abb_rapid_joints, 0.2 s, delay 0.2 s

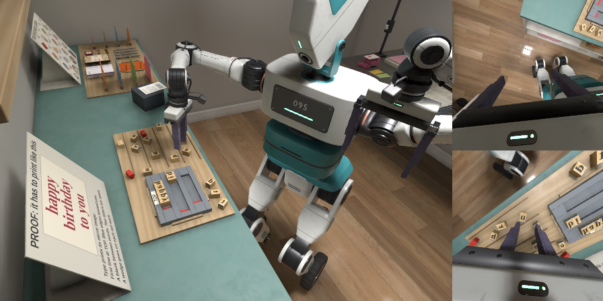R joints 92 84 -82 128 -84 97 -67, 330 -353 78, 1 0 -100, 93 37 1, 41. L joints 151 57 -101 111 -42 115 -119, 280 265 335, 0 0 -100, 0 -100 0, 128. Torso joints 268. Base. Camera 928 330 779, -61 -48 -63, -64 76 5
T_ROB_R: MoveAbsJ [91.7,84.2,-82.2,128.4,-84.5,96.8,-67.3], vmax, fine, tool0;
T_ROB_R: g_MoveTo 40.8;
T_ROB_L: MoveAbsJ [151.4,57.3,-100.9,110.7,-42.3,115.1,-118.6], vmax, fine, tool0;
T_ROB_L: g_MoveTo 128.0;
Set_torso [268.2];
Set_base [0.0,0.0,0.0];

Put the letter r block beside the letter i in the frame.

T_ROB_R: MoveAbsJ [90.7,102.6,-82.3,135.9,-84.2,95.8,-104.7], vmax, fine, tool0;
T_ROB_L: MoveAbsJ [151.6,57.0,-100.8,110.1,-42.2,115.5,-118.7], vmax, fine, tool0;
Set_torso [265.0];
Set_base [-0.2,0.0,0.0];
